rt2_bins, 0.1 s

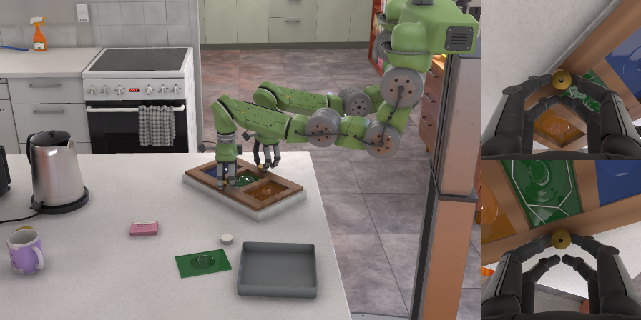R 487 -31 62, 0 0 -100, 60 -80 0, 26, tips 19 -21 147, 18 21 147, -18 9 143, -18 -9 143. L 593 122 63, -1 0 -100, 10 -100 0, 26, tips 18 21 147, 18 -21 147, -18 -8 143, -18 8 143. Base. Camera 229 1769 918, 17 -89 -42, -98 -19 -1

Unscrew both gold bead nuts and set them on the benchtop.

0 127 129 128 128 128 104 198 128 127 128 128 128 128 128 128 128 128 128 128 128 130 128 128 128 106 199 128 128 128 128 127 128 128 128 128 128 128 128 128 128 128
